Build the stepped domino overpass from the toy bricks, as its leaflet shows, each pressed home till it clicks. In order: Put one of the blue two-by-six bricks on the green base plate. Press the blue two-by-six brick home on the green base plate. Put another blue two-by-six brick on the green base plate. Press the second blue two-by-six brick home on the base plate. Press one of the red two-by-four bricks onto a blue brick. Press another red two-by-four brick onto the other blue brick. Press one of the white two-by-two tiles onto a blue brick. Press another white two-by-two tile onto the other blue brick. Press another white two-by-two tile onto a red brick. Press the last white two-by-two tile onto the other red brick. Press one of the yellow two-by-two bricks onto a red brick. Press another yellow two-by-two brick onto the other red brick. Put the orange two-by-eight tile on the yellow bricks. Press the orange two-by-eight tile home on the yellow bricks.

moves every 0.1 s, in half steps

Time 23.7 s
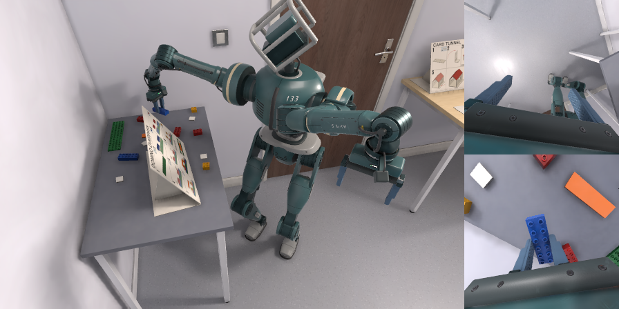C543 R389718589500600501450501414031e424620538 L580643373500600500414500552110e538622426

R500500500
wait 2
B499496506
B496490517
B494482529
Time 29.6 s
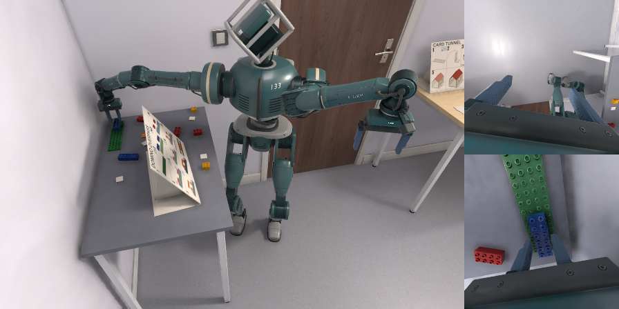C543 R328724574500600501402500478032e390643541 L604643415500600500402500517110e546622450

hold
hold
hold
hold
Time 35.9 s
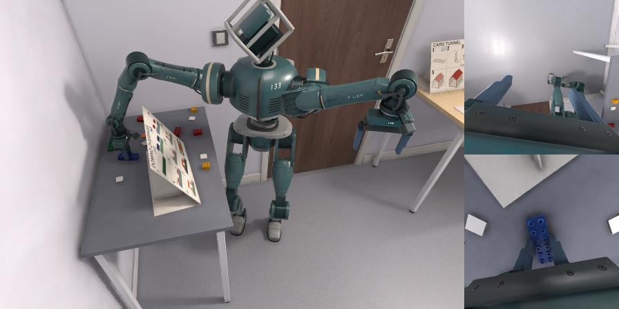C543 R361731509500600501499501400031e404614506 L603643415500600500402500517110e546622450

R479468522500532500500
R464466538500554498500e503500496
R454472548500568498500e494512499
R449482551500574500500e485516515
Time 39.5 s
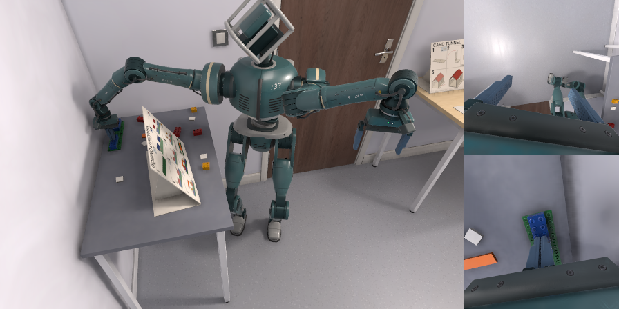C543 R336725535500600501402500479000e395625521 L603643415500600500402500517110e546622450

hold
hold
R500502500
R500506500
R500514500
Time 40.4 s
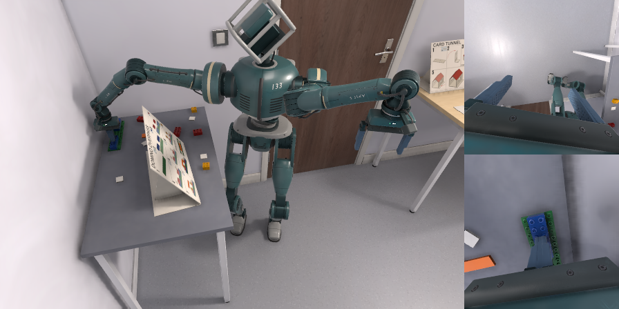C543 R336727535499600502402500479000e394628521 L605644415499600500402499517110e546622450

R500544500
hold
hold
R500518500
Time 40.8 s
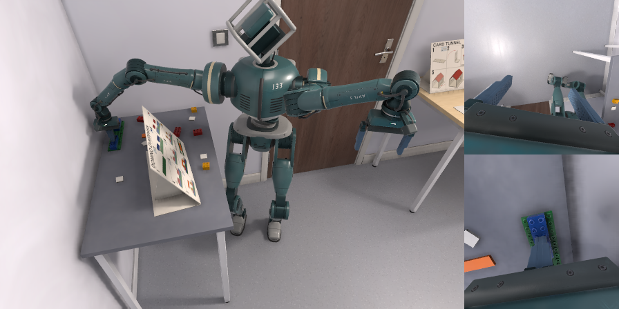C543 R336727535500600502402500479000e394628521 L605644415499600500402499517110e545622450

R502496502498502500540
R506484509500510500540
R512476523500524500540
R522480545500548500540
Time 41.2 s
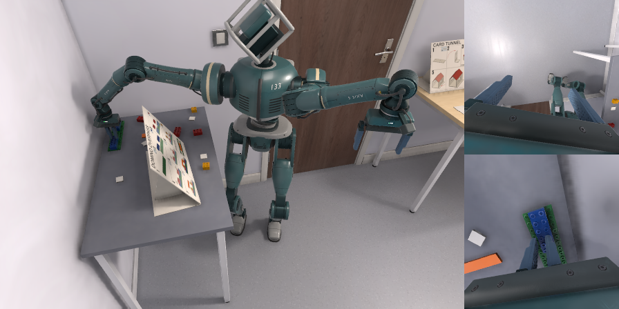C543 R338724538500600501400500492020e395624521 L604643415500600500402500517110e546622450

R528488565500570500533
R534492574500580500500
R537494581500586500500e501494506
R537498581500588500500e497504504
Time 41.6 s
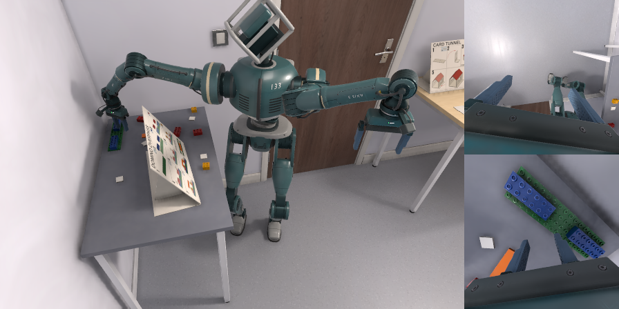C543 R345722555500600501414499551049e396621522 L604643415500600500402500517110e546622450

R537502581500590500500
R539506581500588498500
R539506581500588498500
R537506581500586500500
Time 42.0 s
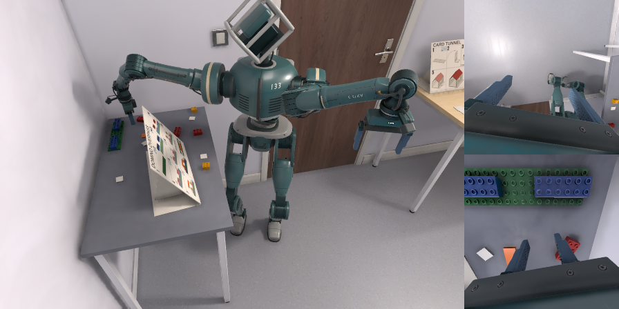C543 R353722572500600501464499593049e395624526 L603643415500600500402500517110e546622450

R535508578500584500500
R531512569500574500500
R525512556502560498500
R519512536500542498500
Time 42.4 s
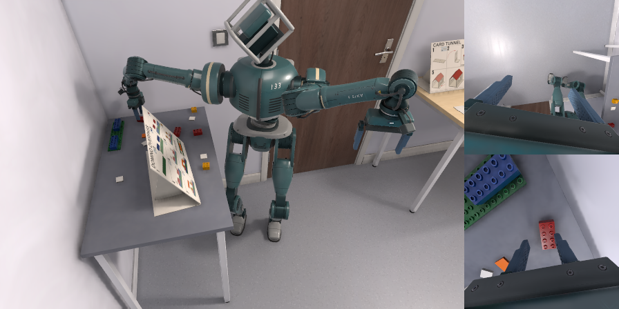C543 R360725586500600501515499599049e393628531 L603643415500600500402500517110e546622450

R510510522500524500500
R504506509500510500500
hold
hold
R500500500
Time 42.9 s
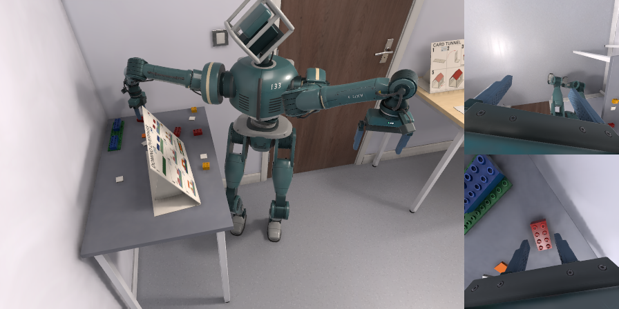C543 R361726588500600501522499597049e392630533 L604643415500600500402500517110e546622450

R500502500
R500510502
R498518502500498502500
R498524502
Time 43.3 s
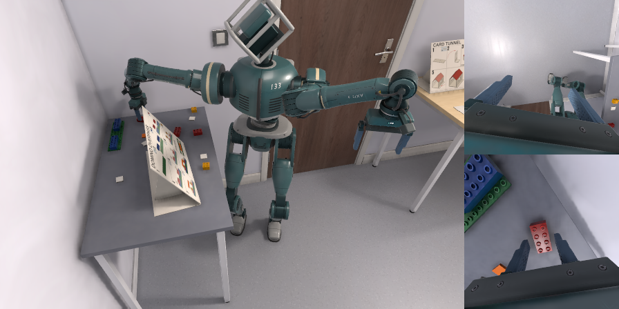C543 R360728588500600501521499598049e392631534 L604643415500600500402500517110e546622450

R500526500500498500500
R500520500
R500514500
hold
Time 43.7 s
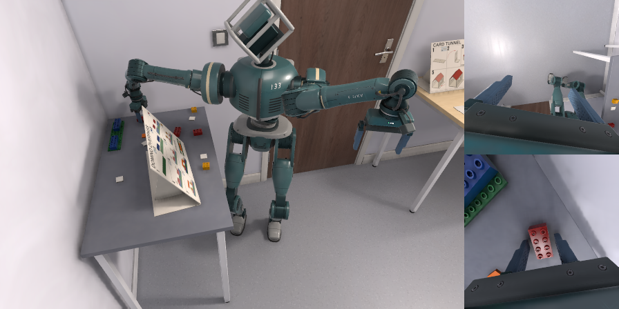C543 R360732588500600501521499598049e392633535 L603643415500600500402500517110e546622450

hold
R500500500502500500460
R500500500502500500460
R500500500500500500460
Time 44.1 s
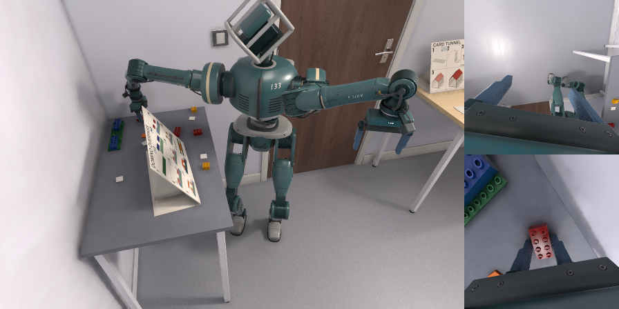C543 R360732588500600502521498598033e392633535 L604643415500600500402500517110e546622450

R500500500500500500463
hold
hold
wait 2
R496486497500492500500
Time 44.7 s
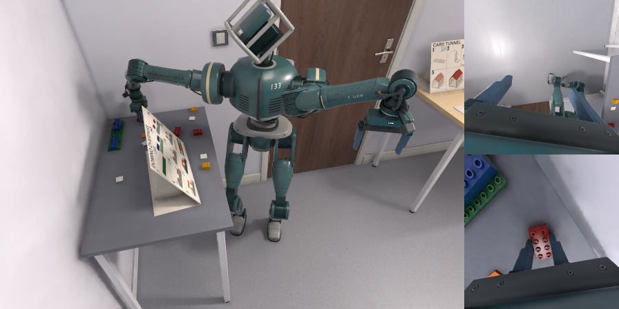C543 R360732588500600502521498598031e392633535 L604643415500600500402500517110e546622450

R489472494500480500500
R474464487500456500500
R461464480500432500500e502490488
R454468474500416500500e502494490
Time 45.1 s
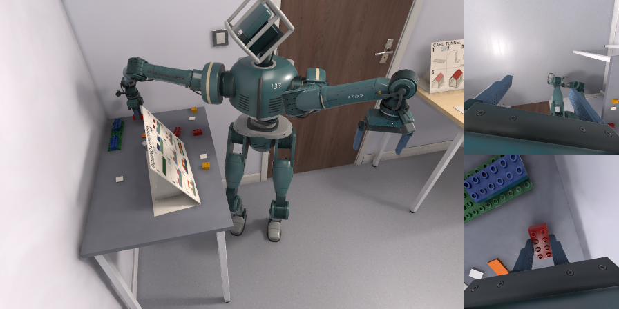C543 R355725585500600502489498599031e392630533 L604643415500600500402500517110e546622450

R453476472500412500500
R451482470500410500500
R449486471500410500500
R451490472500410500500
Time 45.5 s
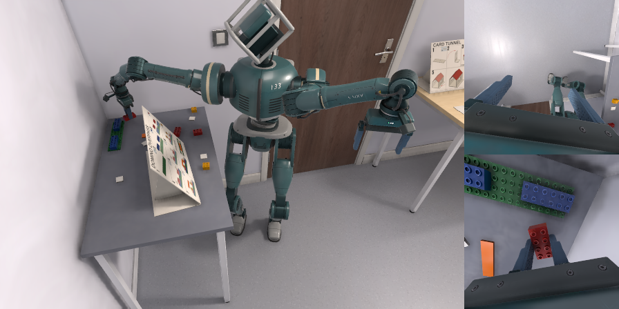C543 R345721579500600502429499571031e392629533 L604643415500600500402500517110e546622450

R451494472500410502500
R451498472500410502500
R452502474500414500500
R458506477500426500500
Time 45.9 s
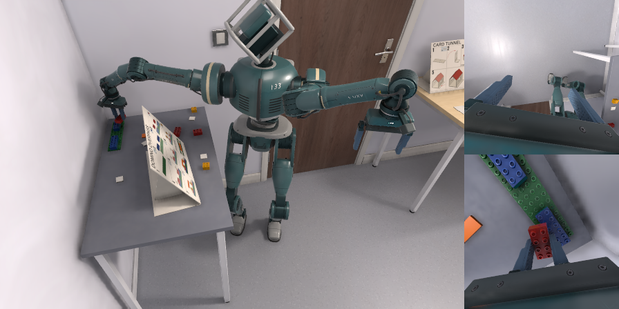C543 R334720573500600501401500511031e392632537 L604643415500600500402500517110e546622450

R467512481500442502500
R478514487500462502500
R487514493500478502500
R495510497500490500500
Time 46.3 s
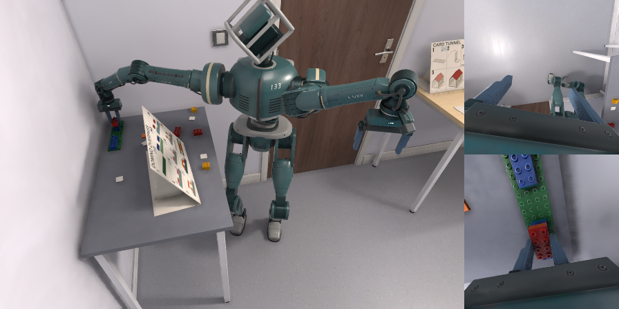C543 R329723570499600501402500479031e391637541 L604643415500600500402500517110e546622450

hold
hold
hold
R500502500
R500506500
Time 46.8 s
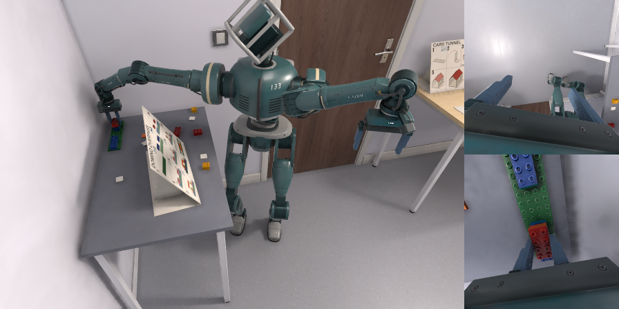C543 R329724570500600501402500478031e391638541 L604643415500600500402500517110e546622450

R500508500
R500510500
R500522500
R500534500
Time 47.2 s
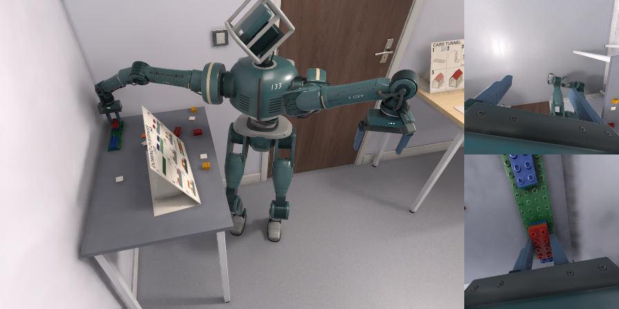C543 R329725570499600502402500478031e391639542 L604643415500600500402500517110e546622450

R500536500
hold
R500518500
R500508500
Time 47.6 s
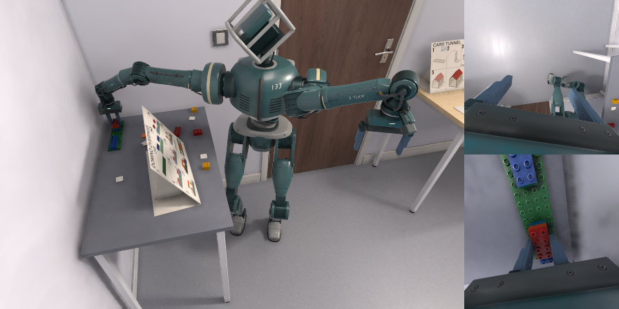C543 R329726570499600502402500478031e391640542 L604644415500600500402500517110e546622450

R500504500
hold
hold
R502504500498500500518
hold
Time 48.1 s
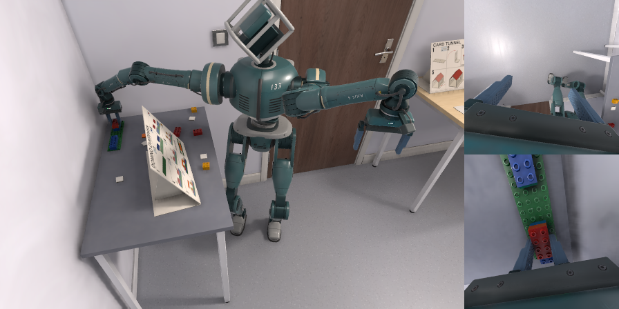C543 R328726570499600502402500478034e391639541 L604643415500600500402500517110e546622450

hold
hold
R500498500
R500484500500502500500
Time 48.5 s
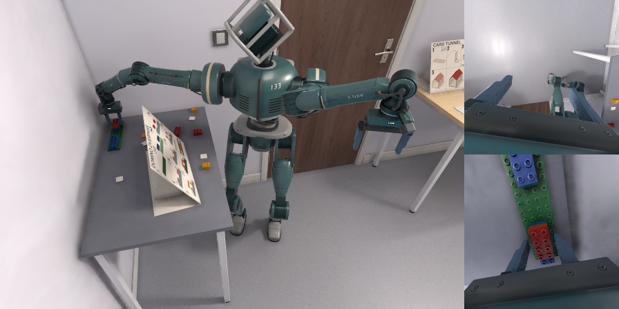C543 R329726570499600501402500478049e391639542 L604643415500600500402500517110e546622450

R504464503500506500500
R516436513500520500500e504460470
R532422525500538500500e509444467
R554434535500558498500e515440468
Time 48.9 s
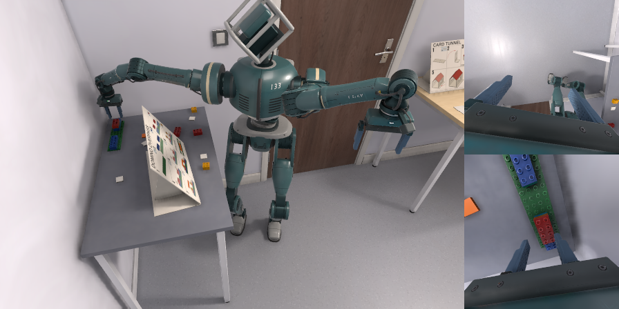C543 R332714573499600501400499494049e392631536 L603643415500600500402500517110e546622450

R578464540500572498500e515450466
R594492537500574500500
R604512529500570500500
R613526517500560498500
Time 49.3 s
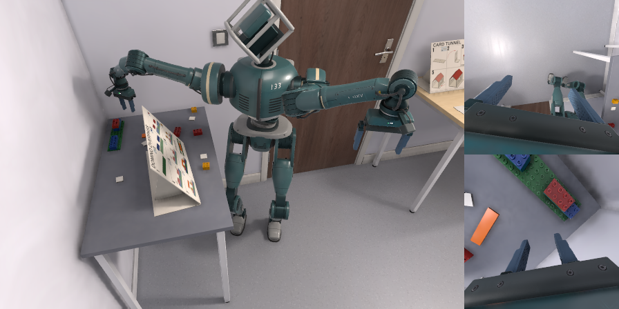C543 R351711581499600501411498546049e396620530 L604643415500600500402500517110e546622450

R619534508500548498500
R619540497500534498500
R619542487500522498500e512478492
R619540477500508498500e513476496
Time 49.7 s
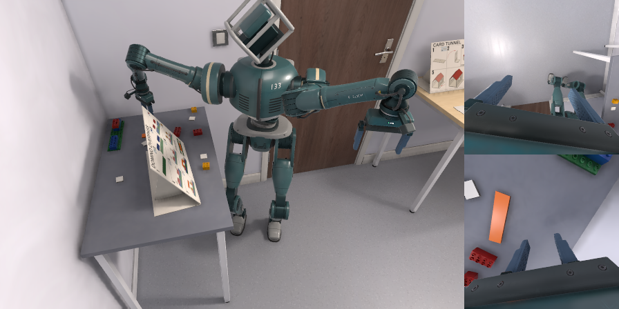C543 R377719580499600502427498568049e399614527 L604643415500600500402500517110e546622450

R617536468500494498500e515472509
R615530456498476498500e518464520
R608522448498460498500e521462527
R593512445500446498500e524462525
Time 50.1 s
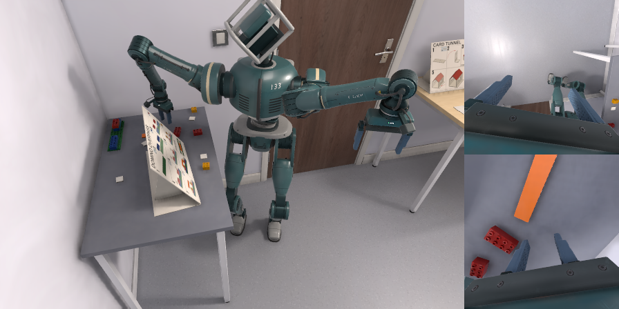C543 R401725572499600501418499557049e403607531 L604643415500600500402500517110e546622450

R577502444500434498500e521466516
R555496448500434498500e516476499
R535494458500440498500e513484486
R518498473500454500500
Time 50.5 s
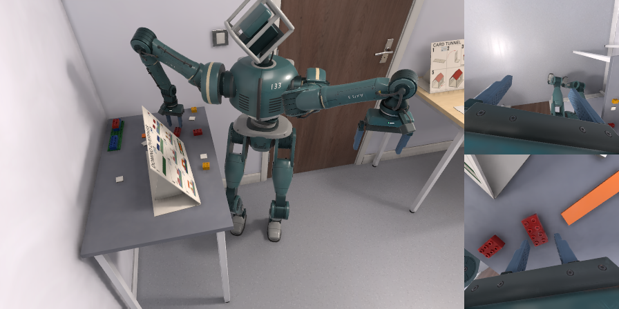C543 R414725561500600502401500514049e407601532 L604643415500600500402500517110e546622450

R509504484498472500500
R502504492498486500500
hold
hold
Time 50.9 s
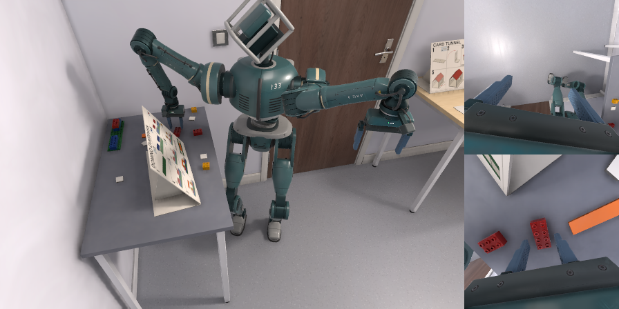C543 R415726559500600501400500500049e406601530 L603643415500600500402500517110e546622450

hold
R500510498
R501520496
R501526496
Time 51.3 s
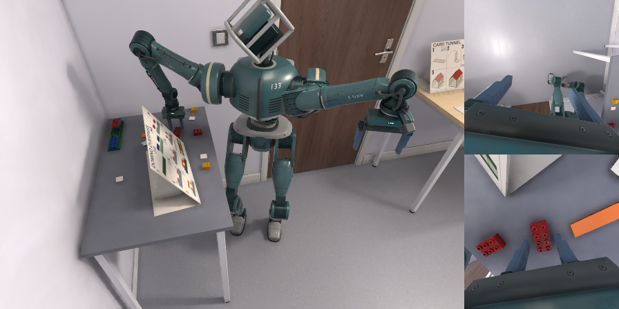C543 R415728558500600501400500501049e405603531 L604643415500600500402500517110e546622450

R498526498
R500522498
R500514498
R500506500
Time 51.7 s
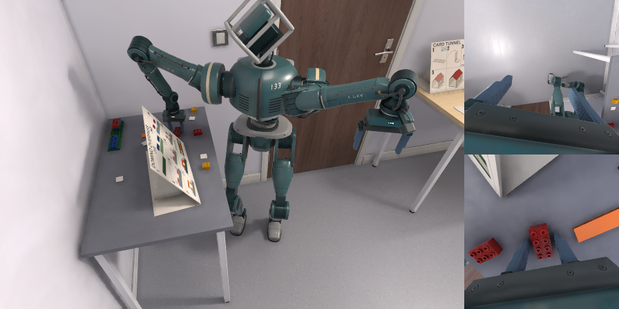C543 R415732558500600501400500500049e401608530 L603643415500600500402500517110e546622450

hold
hold
R500500500500500500460
R500500500500500500460
R500500500500500500460
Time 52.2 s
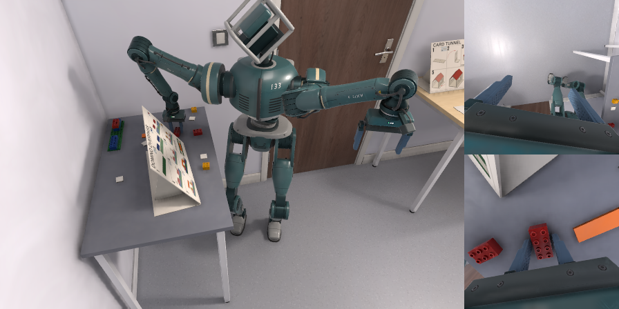C543 R415733558500600501400500501036e401609531 L604643415500600500402500517110e546622450

R500500500500500500464
hold
hold
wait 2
R491490502
